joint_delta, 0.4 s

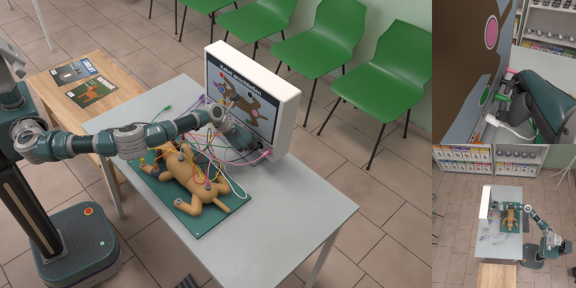R joints 104 39 -121 52 -108 56 -65, 780 -407 119, 50 16 -85, 20 -98 -6, 6, tips 17 31 105, 18 61 106, 6 44 69, -10 41 61, -22 41 55. Torso joints 577. Base. Camera 146 -1198 1209, 35 58 -74, 86 -51 0

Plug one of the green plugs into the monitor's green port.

R505505499510499505503513t500491502i498508503m500500503r500500504l500499504 B500500500
